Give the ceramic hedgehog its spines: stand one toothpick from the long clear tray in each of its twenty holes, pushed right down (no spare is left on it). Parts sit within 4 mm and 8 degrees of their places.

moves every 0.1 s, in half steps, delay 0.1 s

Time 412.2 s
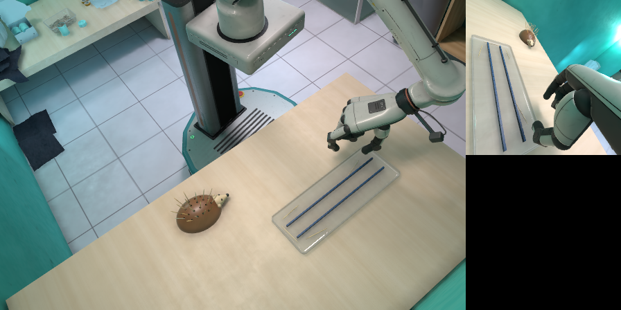C556 R559731399483599500402483509037t521526667i521608669m509561606r486557594l469555584e541616462

Rt500499500
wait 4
R498498499
hold
hold
hold
R499500502
R498506504
R499508506
R499508506
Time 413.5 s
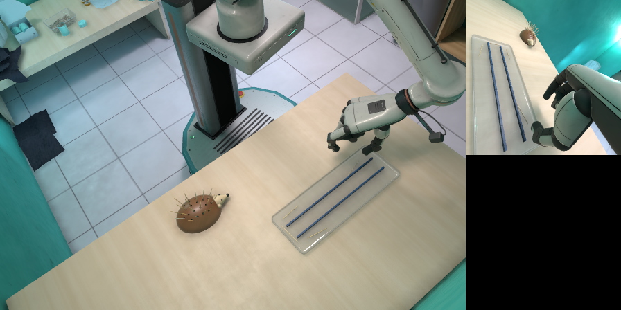C556 R559731399483599500402483509039t521525667i521608669m509561606r486557594l469555584e541617462

R501508507
R499510506
R500510504
R500508504
R500506504
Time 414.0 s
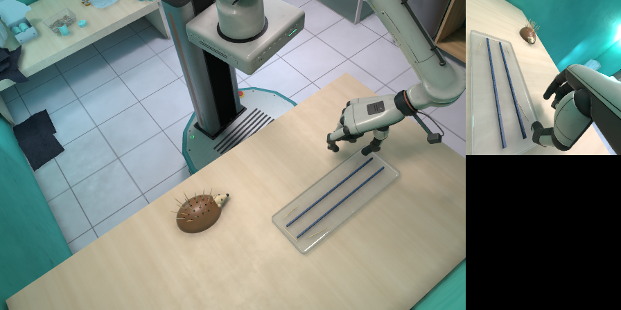C556 R560734400483599500402483509039t521525667i521608669m509561606r486557594l469555584e542618462

R498504504
R499504502
R500504500
hold
R497502501
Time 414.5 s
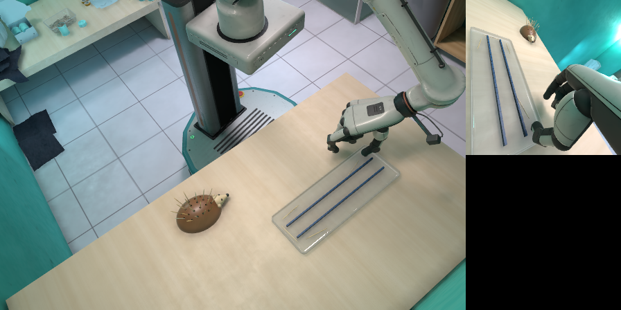C556 R560736401483599500402483509039t521525667i521608669m509561606r486557594l469555584e543619462

R497502501
R497498501
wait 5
R495498497
R491498496
R489498495
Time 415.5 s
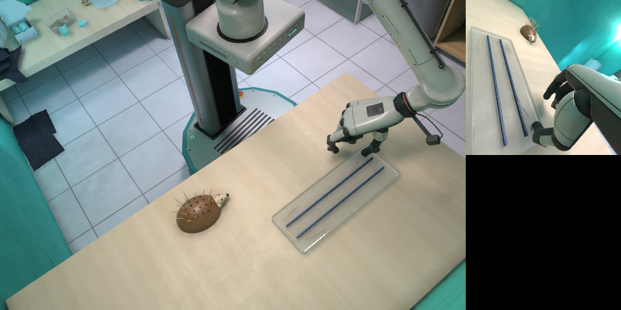C556 R560736400483599500402483509038t521525667i521608669m509561606r486557594l469555584e543618461

R490498493
R488498492
R487498494
R486498498
R487500500
